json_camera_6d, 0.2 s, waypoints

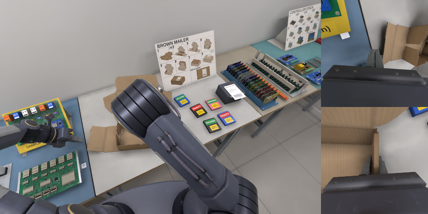R 13 113 828, 3 13 99, 97 -23 0, 17. L -402 164 761, 46 33 82, 87 -37 -34, 1. Base. Head -10 52. Camera 1545, 0 -62 -79
{"right": {"position": [0.013, 0.113, 0.828], "rotation": [-0.226, -0.965, 0.135, 0.973, -0.229, -0.001], "gripper": 0.017}, "left": {"position": [-0.402, 0.164, 0.761], "rotation": [-0.190, -0.869, 0.457, 0.866, -0.368, -0.338], "gripper": 0.001}, "base": [0.000, 0.000, 0.000], "head": [-0.175, 0.906]}

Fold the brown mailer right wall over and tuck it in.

{"right": {"position": [0.013, 0.112, 0.830], "rotation": [-0.227, -0.964, 0.142, 0.973, -0.229, -0.001], "gripper": 0.013}, "left": {"position": [-0.402, 0.163, 0.762], "rotation": [-0.198, -0.865, 0.461, 0.866, -0.375, -0.331], "gripper": 0.005}, "base": [0.000, 0.000, 0.000], "head": [-0.177, 0.907]}
